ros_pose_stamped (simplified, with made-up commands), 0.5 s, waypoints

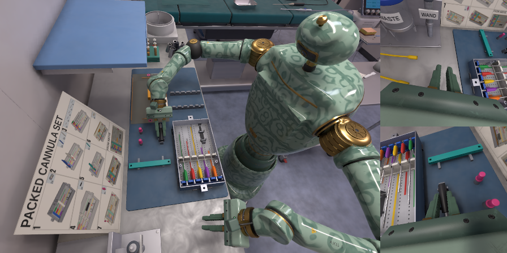R 608 -107 34, 15 69 -71, 98 -21 0, 18. L 577 299 124, 63 -30 -71, -44 -90 -1, 14. Base. Camera 698 327 727, -27 -51 -82, -93 36 9
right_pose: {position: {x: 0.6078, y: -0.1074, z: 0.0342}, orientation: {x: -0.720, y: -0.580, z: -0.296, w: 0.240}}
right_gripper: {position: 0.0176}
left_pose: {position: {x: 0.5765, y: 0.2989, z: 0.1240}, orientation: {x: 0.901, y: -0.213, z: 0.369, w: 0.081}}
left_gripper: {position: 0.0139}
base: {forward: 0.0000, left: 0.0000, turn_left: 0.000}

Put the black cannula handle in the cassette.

right_pose: {position: {x: 0.6031, y: -0.1063, z: 0.0773}, orientation: {x: -0.719, y: -0.579, z: -0.298, w: 0.244}}
right_gripper: {position: 0.0000}
left_pose: {position: {x: 0.5765, y: 0.2989, z: 0.1241}, orientation: {x: 0.901, y: -0.213, z: 0.369, w: 0.081}}
